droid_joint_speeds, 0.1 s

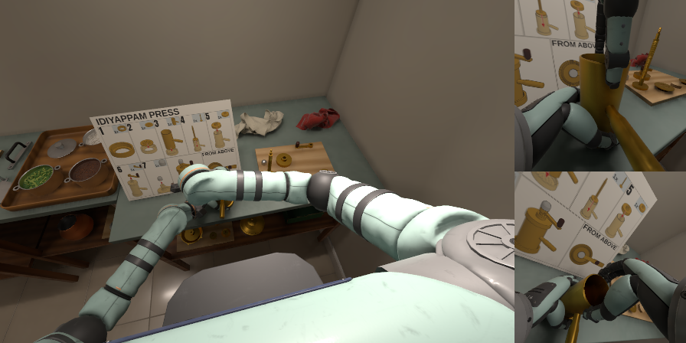R joints 48 7 -65 92 62 -139 153, 410 25 108, 0 0 -100, 88 -47 0, 48, tips 9 8 104, 22 68 105, 5 68 105. L joints 9 19 -34 88 64 -35 31, 405 20 16, -9 -76 -64, -99 13 -1, 54, tips 14 -8 105, 21 -70 105, 7 -79 105. Torso joints 362. Base. Head -13 54. Camera 77 -15 661, 55 -13 -83, -22 -98 1

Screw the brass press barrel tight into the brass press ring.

[0.00, 0.00, 0.00, 0.00, 0.00, 0.00, 0.00, 0.59, 0.009, 0.008, 0.001, 0.004, -0.010, 0.007, 0.000, 0.000, 0.000, 0.00, 0.00, 0.00, 0.00, 0.00, 0.00, 0.00, 0.52, 0.000, 0.000, 0.000, 0.000, 0.000, 0.000, 0.000, 0.000, 0.000, 0.000, 0.000, 0.000, 0.00, 0.00, 0.00]
